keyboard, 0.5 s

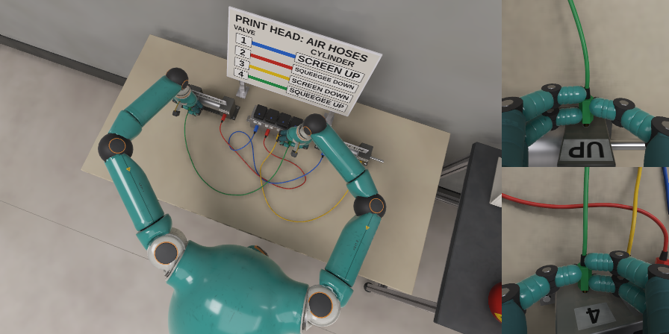R 137 1200 394, -24 97 6, -92 -25 29, 4, tips 0 -12 130, 12 8 131, -12 10 131. L -243 1201 535, 0 100 -1, -92 0 40, 4, tips 0 12 130, 12 -8 131, -12 -10 131. Base. Camera 1238, -1 97 25, 100 1 0

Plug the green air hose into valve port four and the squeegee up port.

R> d3 w9 x4 L> d3 w9 x4
